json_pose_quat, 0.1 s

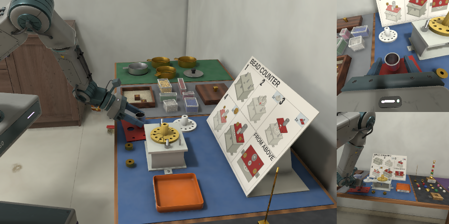R 591 147 45, 84 13 -53, 14 -99 -1, 62. Camera 799 -837 636, -9 87 -49, 99 12 2
{"arm": {"position": [0.591, 0.147, 0.045], "rotation": [0.039, -0.872, -0.061, -0.485], "gripper": 0.062}}

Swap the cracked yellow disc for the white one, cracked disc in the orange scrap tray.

{"arm": {"position": [0.577, 0.143, 0.070], "gripper": 0.059}}
